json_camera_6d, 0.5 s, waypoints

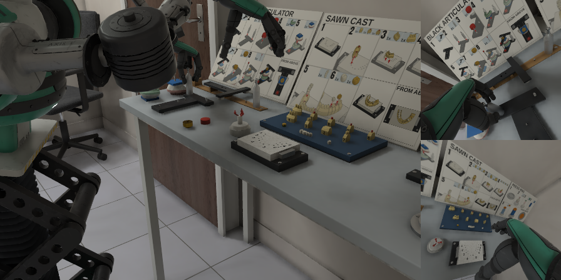R 88 -192 918, 4 92 39, 100 -7 5, 96, tips 15 -12 123, 21 106 124, 4 106 125, -13 107 122, -28 104 102. L -68 -204 1401, 5 93 37, -77 27 -57, 27, tips 15 -26 125, 23 -68 126, 7 -68 125, -10 -40 66, -22 -40 59. Base. Camera 428, -5 -92 -39
{"right": {"position": [0.088, -0.192, 0.918], "rotation": [-0.077, -0.389, 0.918, 0.996, -0.072, 0.054], "gripper": 0.096, "thumb": [0.015, -0.012, 0.123], "index": [0.021, 0.106, 0.124], "middle": [0.004, 0.106, 0.125], "ring": [-0.013, 0.107, 0.122], "little": [-0.028, 0.104, 0.102]}, "left": {"position": [-0.068, -0.204, 1.401], "rotation": [0.633, 0.257, -0.730, -0.773, 0.273, -0.573], "gripper": 0.027, "thumb": [0.015, -0.026, 0.125], "index": [0.023, -0.068, 0.126], "middle": [0.007, -0.068, 0.125], "ring": [-0.010, -0.040, 0.066], "little": [-0.022, -0.040, 0.059]}, "base": [0.000, 0.000, 0.000]}

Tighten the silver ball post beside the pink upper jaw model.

{"right": {"position": [0.087, -0.193, 0.918], "rotation": [-0.078, -0.389, 0.918, 0.996, -0.072, 0.054], "gripper": 0.096, "thumb": [0.015, -0.012, 0.123], "index": [0.021, 0.106, 0.124], "middle": [0.004, 0.106, 0.125], "ring": [-0.013, 0.107, 0.122], "little": [-0.028, 0.104, 0.102]}, "left": {"position": [-0.071, -0.204, 1.402], "rotation": [0.972, -0.122, 0.200, 0.231, 0.357, -0.905], "gripper": 0.027, "thumb": [0.015, -0.026, 0.124], "index": [0.023, -0.068, 0.126], "middle": [0.007, -0.067, 0.125], "ring": [-0.010, -0.040, 0.065], "little": [-0.021, -0.039, 0.060]}, "base": [0.000, 0.000, 0.000]}
